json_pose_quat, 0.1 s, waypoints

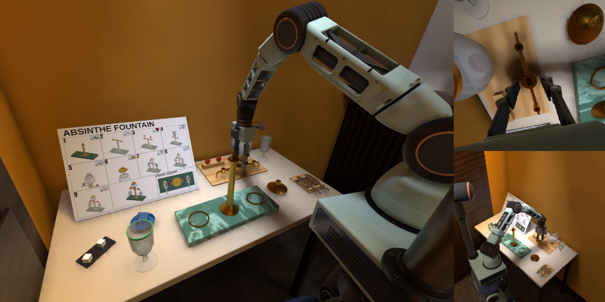R 579 146 68, 0 0 -100, -97 -22 0, 54. Base. Camera -164 459 535, 84 -28 -46, -29 -96 6
{"arm": {"position": [0.579, 0.146, 0.068], "rotation": [0.001, -0.782, 0.623, 0.000], "gripper": 0.054}, "base": [0.000, 0.000, 0.000]}

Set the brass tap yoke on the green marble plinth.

{"arm": {"position": [0.580, 0.145, 0.063], "rotation": [0.004, -0.780, 0.626, 0.002], "gripper": 0.053}}
